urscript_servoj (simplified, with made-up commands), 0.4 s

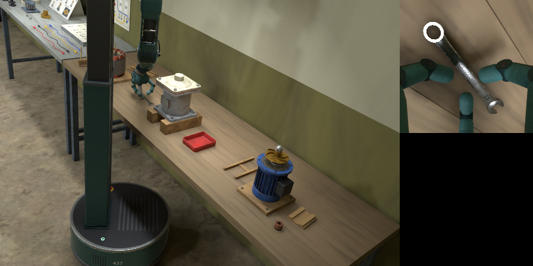R joints -89 6 63 28 -43 108, 83 368 13, 23 9 -97, 76 -64 12, 34, tips 0 -26 136, 22 13 136, -22 13 136. Torso joints 833. Base. Camera 43 -1619 986, 16 85 -51, 98 -11 13
servoj([-1.5562, 0.1043, 1.1008, 0.4925, -0.7434, 1.8807])
rq_move(196)
set_thumb([0.000, -0.026, 0.136])
set_index([0.022, 0.013, 0.136])
set_middle([-0.022, 0.013, 0.136])
set_torso([0.833])
set_base([0.000, 0.000, 0.0000])

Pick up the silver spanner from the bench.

servoj([-1.4415, 0.1241, 1.1829, 0.6290, -0.9667, 1.8462])
set_thumb([0.000, -0.025, 0.136])
set_base([0.000, 0.000, -0.0001])
